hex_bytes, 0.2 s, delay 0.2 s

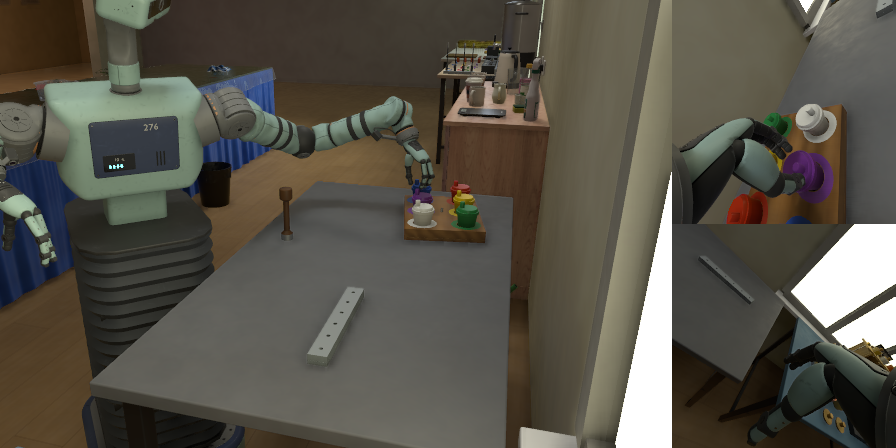R -474 360 841, 0 100 0, 88 0 -47, 81, tips 13 -10 103, 18 89 104, 3 90 105. L 221 461 1550, 0 100 0, -67 0 74, 30, tips 13 -18 104, 20 -60 105, 5 -60 105. Base. Camera 575, 0 35 94, 100 0 0

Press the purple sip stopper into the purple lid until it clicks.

8008008008008008000008008008008008008008008008007FC7E07FC800800800A0A800800800800800800800800800800800800
